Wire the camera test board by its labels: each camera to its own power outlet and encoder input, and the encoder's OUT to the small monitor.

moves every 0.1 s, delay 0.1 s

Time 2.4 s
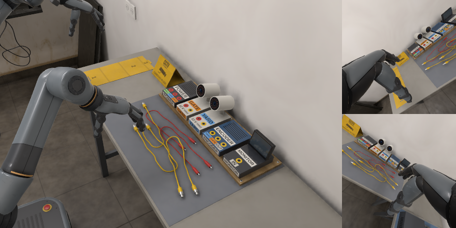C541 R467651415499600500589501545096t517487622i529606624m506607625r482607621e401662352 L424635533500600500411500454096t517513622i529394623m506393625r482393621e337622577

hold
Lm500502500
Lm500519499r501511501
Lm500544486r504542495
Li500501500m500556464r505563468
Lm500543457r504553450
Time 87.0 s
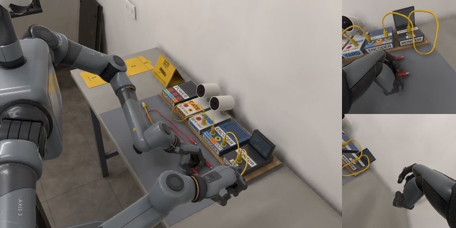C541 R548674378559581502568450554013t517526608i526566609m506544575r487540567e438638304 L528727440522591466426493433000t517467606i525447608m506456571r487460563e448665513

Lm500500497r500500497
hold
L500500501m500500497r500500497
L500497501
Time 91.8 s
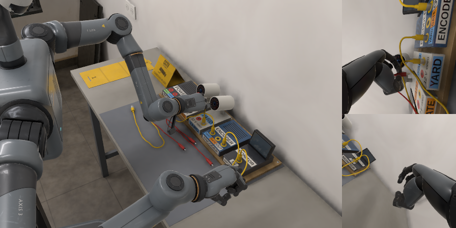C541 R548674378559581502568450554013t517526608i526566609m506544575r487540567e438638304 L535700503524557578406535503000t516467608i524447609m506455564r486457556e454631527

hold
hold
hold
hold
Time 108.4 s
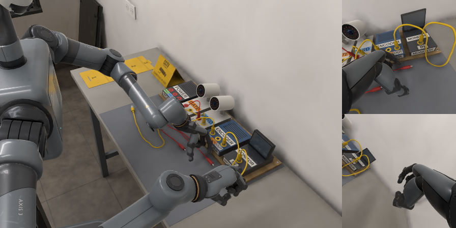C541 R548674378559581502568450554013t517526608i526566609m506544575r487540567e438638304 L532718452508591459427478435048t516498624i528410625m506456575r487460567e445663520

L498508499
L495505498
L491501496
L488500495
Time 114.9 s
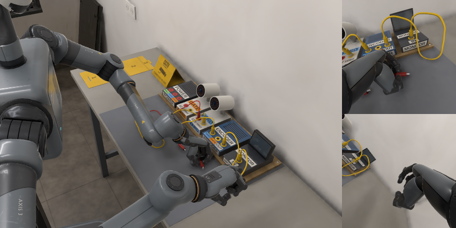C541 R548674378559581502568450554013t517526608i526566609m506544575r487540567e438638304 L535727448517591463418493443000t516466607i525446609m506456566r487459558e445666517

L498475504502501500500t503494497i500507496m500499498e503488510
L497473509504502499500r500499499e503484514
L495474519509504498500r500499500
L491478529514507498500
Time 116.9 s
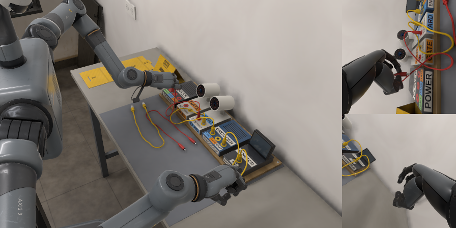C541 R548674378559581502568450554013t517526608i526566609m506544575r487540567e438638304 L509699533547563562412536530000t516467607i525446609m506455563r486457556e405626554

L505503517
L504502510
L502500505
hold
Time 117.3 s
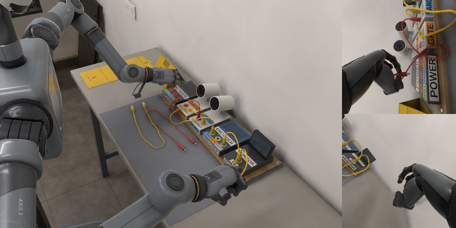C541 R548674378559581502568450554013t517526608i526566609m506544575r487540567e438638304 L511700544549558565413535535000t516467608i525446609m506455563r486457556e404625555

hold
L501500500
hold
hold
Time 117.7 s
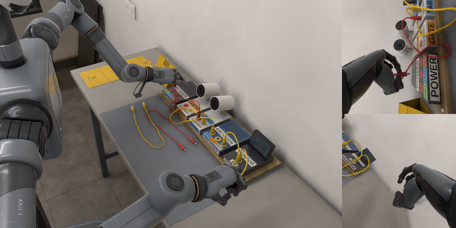C541 R548674378559581502568450554013t517526608i526566609m506544575r487540567e438638304 L511700544549558565413535535000t516467608i525446609m506455563r486457556e404625555

hold
L498504500502500498500
L497510500505499495500
L497515499506499493500
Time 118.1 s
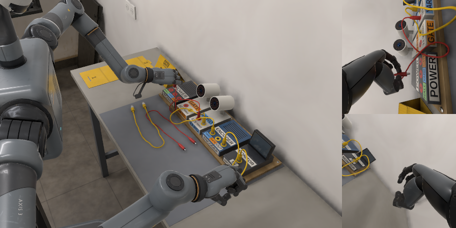C541 R548674378559581502568450554013t517526608i526566609m506544575r487540567e438638304 L511701544550556566414536536000t516467608i525446609m506455563r486457556e404626555

L498516498507499493500
L500513499505499495500
L502508499
L505504500501500499500
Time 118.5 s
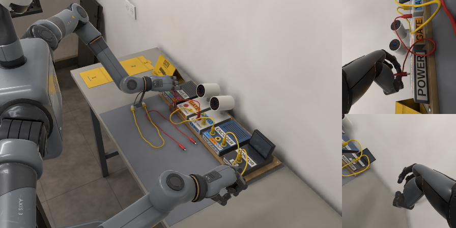C541 R548674378559581502568450554013t517526608i526566609m506544575r487540567e438638304 L511707544553546571416540537000t516467608i525446609m506455563r486457556e407633554

L508501502
L509500503
L507499502e506499499
L501499500
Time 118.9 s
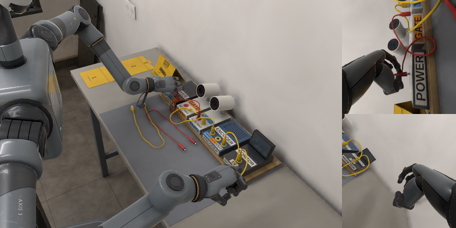C541 R548674378559581502568450554013t517526608i526566609m506544575r487540567e438638304 L514707545554545571416540538000t516467608i525446609m506455563r486457556e409635553

L496499498
L494499498
L494499499
L496500499
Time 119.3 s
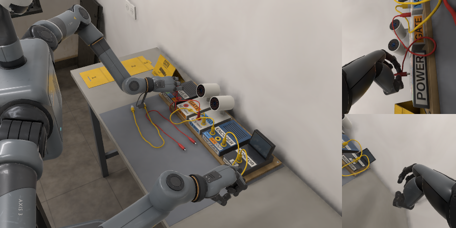C541 R548674378559581502568450554013t517526608i526566609m506544575r487540567e438638304 L512707544554545571416540538000t516467608i525446609m506455563r486457556e410634553

hold
hold
hold
L499499500498500501500
L499500500496501502500
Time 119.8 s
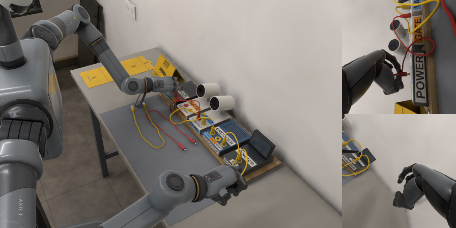C541 R548674378559581502568450554013t517526608i526566609m506544575r487540567e438638304 L512707544554545571416540538000t516467608i525446609m506455563r486457556e409634553

L500501501497501502500
L501503501
L502503502
L503503502
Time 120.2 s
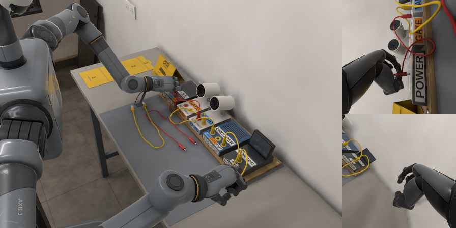C541 R548674378559581502568450554013t517526608i526566609m506544575r487540567e438638304 L512708544553549569416539537000t516467608i525446609m506455563r486457556e408633553

L503502502
hold
L500501499
L498502498501499499500
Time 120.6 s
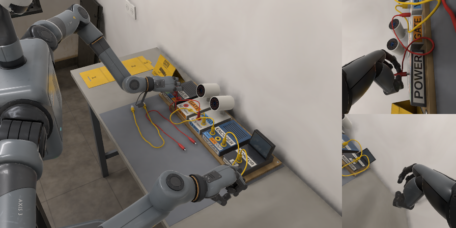C541 R548674378559581502568450554013t517526608i526566609m506544575r487540567e438638304 L513709545553549569416539537000t516467607i525446609m506455563r486457556e409634553

L497502496502499499500
L497502495502500499500t502490496i499509495
L497503495502500499500t502489496i499510494
L497503496t503487495i499512493
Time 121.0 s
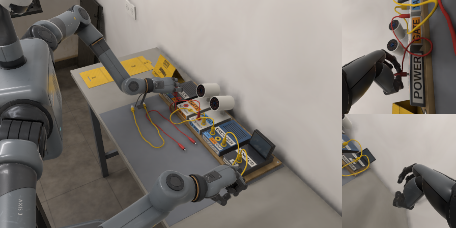C541 R548674378559581502568450554013t517526608i526566609m506544575r487540567e438638304 L512709544553547570416540537000t516467607i525446609m506455563r486457556e409635553

L497503498501500500500t504486494i499513492
Lt505485492i499515490
L498502499t505484491i499516489
hold
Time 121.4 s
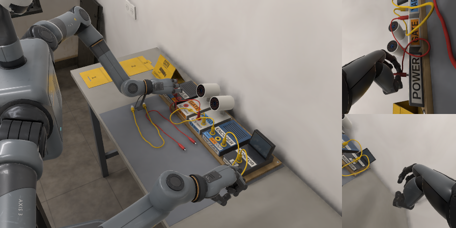C541 R548674378559581502568450554013t517526608i526566609m506544575r487540567e438638304 L511709543554545571416540538000t515465608i525446610m506455563r486457556e409636553

Lt505484492
hold
Lt506482490i499518487
L498502500t507477485i498523482
L497502500t507476485
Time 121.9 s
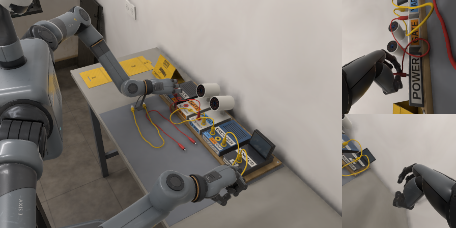C541 R548674378559581502568450554013t517526608i526566609m506544575r487540567e438638304 L511709543554545571416540538000t514465608i525446610m506455563r486457556e409636553

L496504500i498523481
L495505501i498524481
L495507501t508476485
L495509502
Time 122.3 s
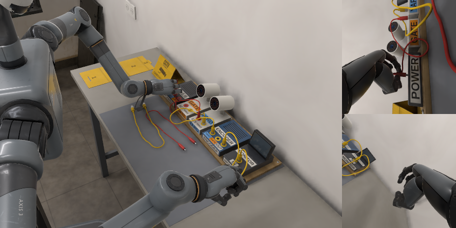C541 R548675378559581502568450554013t517526608i526566609m506544575r487540567e438638304 L511709543554545571417540538000t513464607i525446610m506455563r486457556e409636553

L494511502
L494512503
L494512503i498526479
R500499502 L494510504
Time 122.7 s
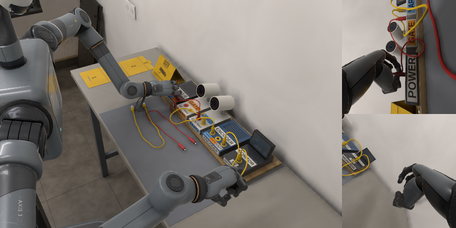C541 R548675377559581502568450554013t517526608i526566609m506544575r487540567e437638304 L511711543554545571417541538000t512462607i525446611m506455563r486457556e410637552

L494511504
hold
hold
L495506503
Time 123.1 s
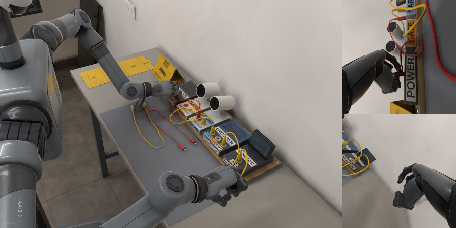C541 R548675377559581502568450554013t517526608i526566609m506544575r487540567e438638304 L511712543555544571417541538000t511461607i525445611m506455563r486457556e410638552

L497503502
L498501502
R499499500 L499499501e502496500
Lt509485491i499518486m500501503r500501502
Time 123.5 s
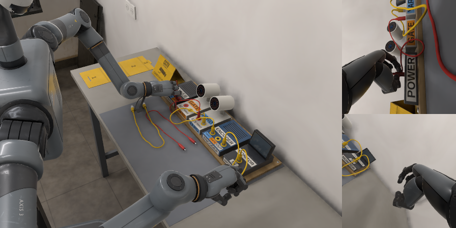C541 R549675378559581502568450554013t517526608i526566609m506544575r487540567e438638304 L511711543554546571417540538000t511462607i525446611m506455563r486457556e409637553

Lt506499498i500502495m500502507r500501505
Lt504510500i501490498m500501507r500503507
Lt504512500i501488498m500501508r500502507
Lt504512501i501488499m500500506r500501505
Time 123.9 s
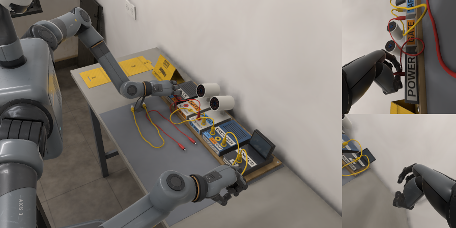C541 R548674378559581502568450554013t517526608i526566609m506544575r487540567e438638304 L510711543554546571416540538000t514465607i525443609m506457569r487459561e410637553

Lt502505501i501494500r500500504
Li500499501m500499502
Lt500499500r500500501
hold
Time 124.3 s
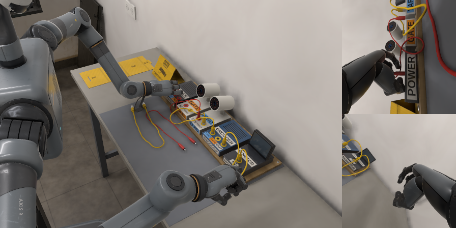C541 R548674378559581502568450554013t517526608i526566609m506544575r487540567e438638304 L510711543554546571416540538013t518474608i526433609m506456575r487460567e410637553

Li500501500
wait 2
L498499497
L495497494
L490494488
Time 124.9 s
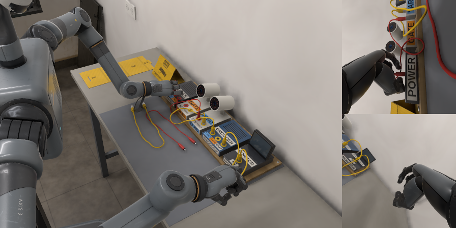C541 R548674378559581502568450554013t517526608i526566609m506544575r487540567e438638304 L510711542554546571416540538012t518474608i526434609m506456575r487460567e410636553

L485490482
L481486477499499500500
L479484472496498500500
L482485468491495500500
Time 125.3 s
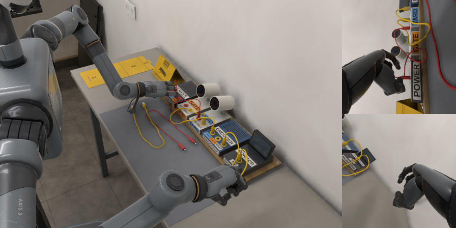C541 R548674378559581502568450554013t517526608i526566609m506544575r487540567e438638304 L503706534553547571416540537012t518474608i526434609m506456575r487460567e407635553

L488488466485492501500e505502499
L497494464477489502500
L505499463471486502500
L508503462468484503500
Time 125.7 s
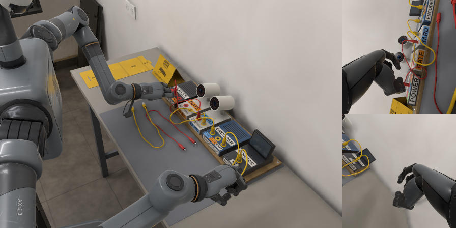C541 R548674378559581502568450554013t517526608i526566609m506544575r487540567e438638304 L500703519544565562412546513012t518474608i526434609m506456575r487460567e408636553

L509505463467483503500
L509505463466483503500e518520489
L509505463466484503500e516518489
L510504462467484502500e515519488
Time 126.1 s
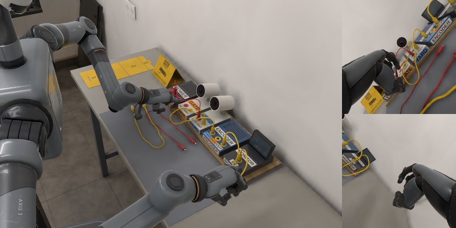C541 R548674378559581501568450554013t517526608i526566609m506544575r487540567e438638304 L504706502529590531413539469012t518474608i526434609m506456575r487460567e415645549

L509505462467484503500e512521487
L509506463467484503500e510522486
L509507464469485502500e507522486
L508509466474487502500e507522485
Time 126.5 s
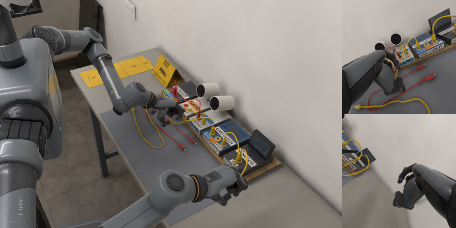C541 R548674378559581502568450554013t517526608i526566609m506544575r487540567e438638304 L508709484524597490424513436012t518474608i526434609m506456575r487460567e421654544

L507513468480490502500e507522483
L506515473488494501500e508519484
L505515479494497500500
L504511487
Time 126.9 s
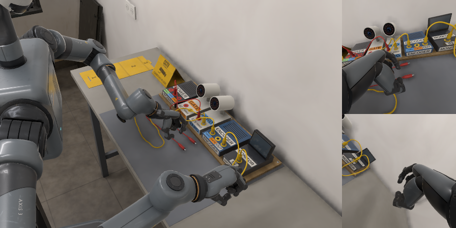C541 R548674378559581502568450554013t517526608i526566609m506544575r487540567e438638304 L511714471525592469433494426012t518474608i526434609m506456575r487460567e424663537

L502507493
L501503497
L500502499
hold
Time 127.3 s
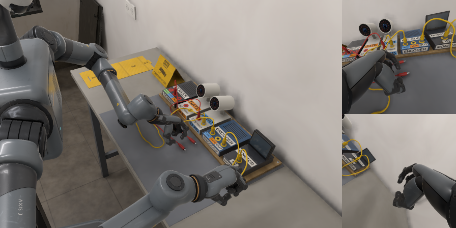C541 R548674378559581502568450554013t517526608i526566609m506544575r487540567e438638304 L512717468526591469433494426012t518474608i526434609m506456575r487460567e426666534

L500500499499500500500
hold
hold
hold
L501504501
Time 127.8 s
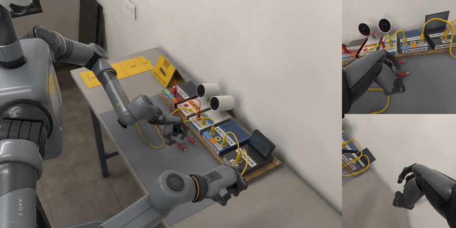C541 R548674378559581502568450554013t517526608i526566609m506544575r487540567e438638304 L512717468526591468433493426012t518474608i526434609m506456575r487460567e426666534

L502508503
L504513504500501500500
L506516504
L504517503
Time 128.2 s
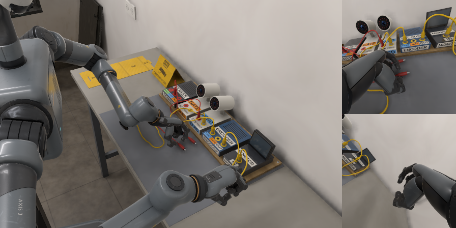C541 R548674378559581502568450554013t517526608i526566609m506544575r487540567e438638304 L514721469525591468433493426012t518474608i526434609m506456575r487460567e425667534

L502515502e501501498
L501511501e501500499
L501506500
hold
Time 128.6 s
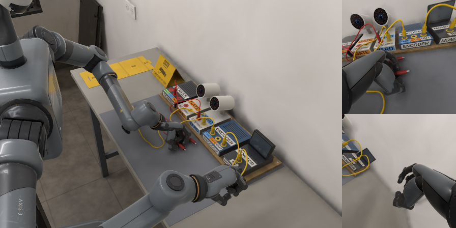C541 R548674378559581502568450554013t517526608i526566609m506544575r487540567e438638304 L515727469526591468433493427012t518474608i526434609m506456575r487460567e426668533

L499501500
Lt500498500i500503500
Lt500496500i500505500
hold
L500501501t499496500i499505500
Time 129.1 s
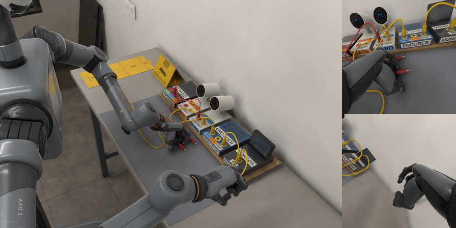C541 R548674378559581502568450554013t517526608i526566609m506544575r487540567e438638304 L514727469526591468433493427010t518473607i525436609m506456575r487460567e425668532

Li499505500
Li499505500
Lt499498500i499505500
Lt500497501i500505500
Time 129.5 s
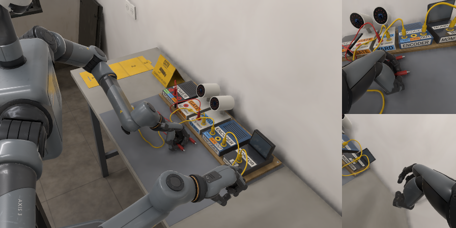C541 R548674378559581502568450554013t517526608i526566609m506544575r487540567e438638304 L514727469526591468432493427004t518470607i525442609m506456575r487460567e425668532

Lt500496501i500505500
Lt500498499i500503498
Lt501492496i500507494m500500497r500500498
L501502501t501487493i499511491r500500497
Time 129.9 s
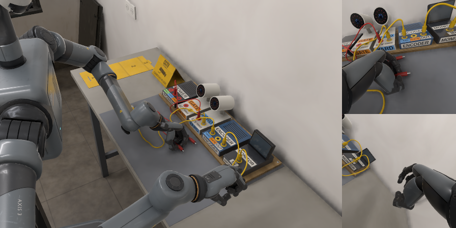C541 R548674378559581502568450554013t517526608i526566609m506544575r487540567e438638304 L514727469526591468432493427001t518469608i525446610m506456575r487460567e425668533

Lt502485493i499512492m500500497
Lt502484493i499513492m500500497r500500497
Lm500500497r500500497
Lm500500497
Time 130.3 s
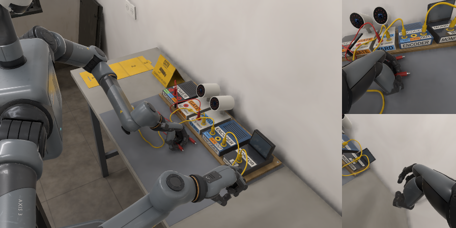C541 R548674378559581502568450554013t517526608i526566609m506544575r487540567e438638304 L514727469526591468433493427000t517468607i525447608m506456572r487460564e425668532

Lm500500497r500500497
hold
R500500501 L500499501m500500497r500500497
L500496501
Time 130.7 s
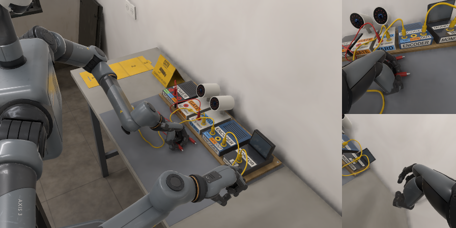C541 R548674378559581502568450554013t517526608i526566609m506544575r487540567e438638304 L515727469526591468433493427000t516467607i524447608m506456568r487460560e425668532

L500488501t504488495i499511493m500500497r500499498
L500481501t504492497i500508496m500500497
L500475503503501500500t504494498i500506497m500499498r500499499
L500472507506503500500r500499499
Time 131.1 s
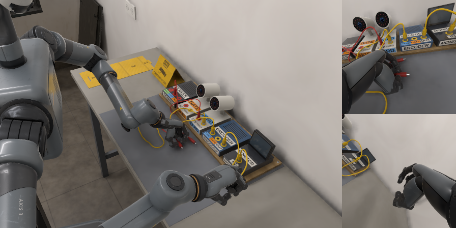C541 R548674378559581502568450554013t517526608i526566609m506544575r487540567e438638304 L514723470525591468433493426000t516467607i524447609m506456564r487459558e425667534

L500473514511506500500r500499499e505480512
L499477523517508500500r500499499e505477513
L499483531522511500500e502476514
L498488537526513501500e499476514
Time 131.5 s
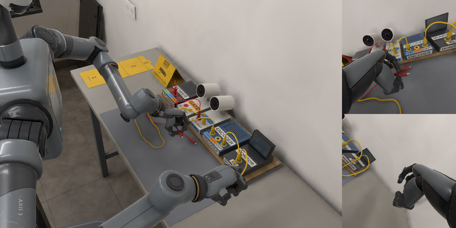C541 R548674378559581502568450554013t517526608i526566609m506544575r487540567e438638304 L514712476523595481427504432000t517467607i524447609m506455564r487458557e427659538

L498490540529514501500e497476514
L498490540529514500500e495477513
L498491539529514500500e493477513
L498491539529514500500e491478512
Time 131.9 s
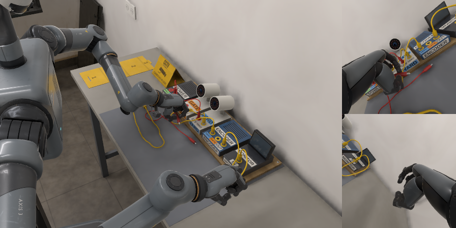C541 R548674378559581502568450554013t517526608i526566609m506544575r487540567e438638304 L513707494521596516415527454000t517467608i524447609m506455564r486458556e426649544

L498491540529514500500e489478512
L497491540529513501500t502492496
L498491540528513501500t502493497
L499493538526513500500
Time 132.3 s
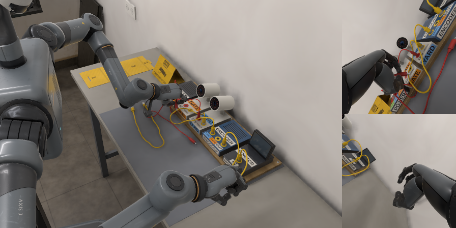C541 R548674378559581502568450554013t517526608i526566609m506544575r487540567e438638304 L511702512527582551408538487000t517467607i525447609m506455564r486458556e421640549

L502495537523512500500t503492496
L505498535518509500500t503491496i499508495
L507500530511505500500t503493497i500506497r500499500
L509502524506503500500e497492502
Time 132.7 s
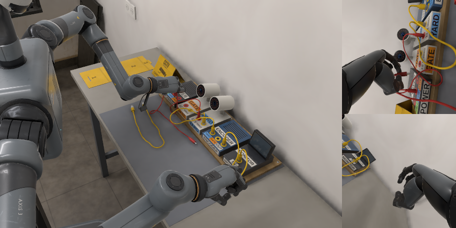C541 R548674378559581502568450554013t517526608i526566609m506544575r487540567e438638304 L512699527535563569408537513000t517467607i525447609m506455564r486458556e415634552

L508502517
L505502509
L502501504
L501500501
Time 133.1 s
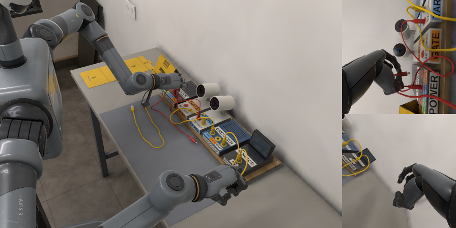C541 R548674378559581502568450554013t517526608i526566609m506544575r487540567e438638304 L515700536538557573408535520000t517467607i525447609m506455564r486457556e414632552

L501500501
hold
hold
hold
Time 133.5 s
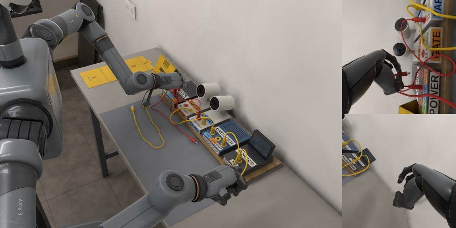C541 R548674378559581502568450554013t517526608i526566609m506544575r487540567e438638304 L515700537538558573409535520000t517467607i525447609m506455564r486457556e414632552

L504500501
L509501501501500500500
L508506500504500500500
L505511499507499499500
L502515497508499499500
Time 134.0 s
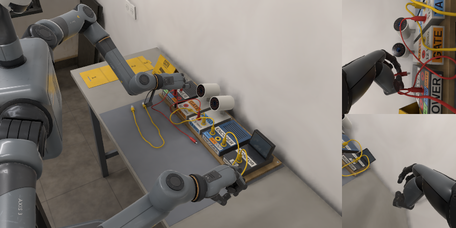C541 R548674378559581502568450554013t517526608i526566609m506544575r487540567e438638304 L518700537538557573409535520000t517467607i525447609m506455564r486457556e416634552

L500515497508499499500
L497511498506500500500
L495506499503500500500
L493503500
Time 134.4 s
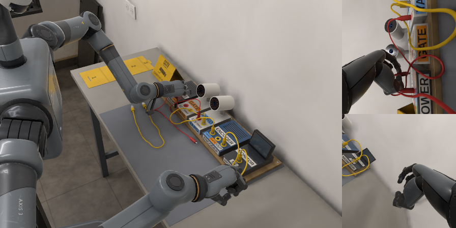C541 R548674378559581502568450554013t517526608i526566609m506544575r487540567e438638304 L519706537537548580408533523000t517467607i525447609m506455564r486457556e420640549

L492501500
L491500501
L492500501t501492497i499508496
L496500500
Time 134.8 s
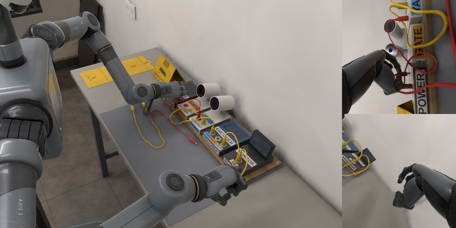C541 R548674378559581502568450554013t517526608i526566609m506544575r487540567e438638304 L515707537537547580408533523000t517467607i525447609m506455564r486457556e418640550

L500499499
L504499499
L505499499e505498499
L503499499
